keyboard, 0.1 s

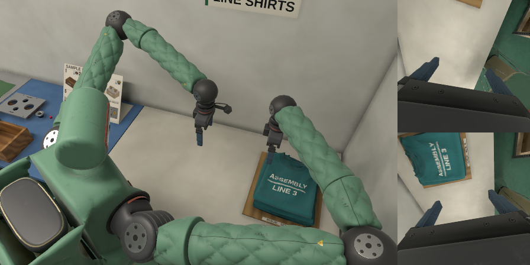R 279 848 737, 0 100 0, -34 -1 -94, 110. L 25 848 828, 0 100 0, -34 0 -94, 110. Base. Camera 2059, 0 72 70, 100 0 0

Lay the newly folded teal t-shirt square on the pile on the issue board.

R> a1 L> a1 r1 s1
